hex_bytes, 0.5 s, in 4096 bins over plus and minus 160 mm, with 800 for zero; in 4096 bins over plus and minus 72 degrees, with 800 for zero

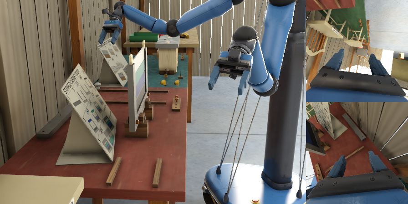R -250 251 1887, -30 74 -60, -87 5 49, 70. L 207 266 982, -41 54 -74, 89 6 -44, 76. Base. Camera 555, 0 30 95, 100 1 0

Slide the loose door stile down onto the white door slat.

80080080080080080041F8028037FB8008008002FEB67983875
